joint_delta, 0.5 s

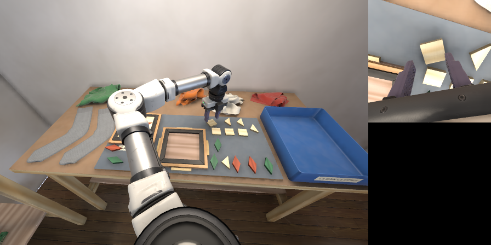R joints -35 99 91 92 81 89 95, 777 -107 62, 1 1 -100, 47 -88 -1, 50. Torso joints 552. Base. Camera 251 4 546, 71 4 -71, 5 -100 0

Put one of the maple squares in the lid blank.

R515494507482505495491500 B500500500
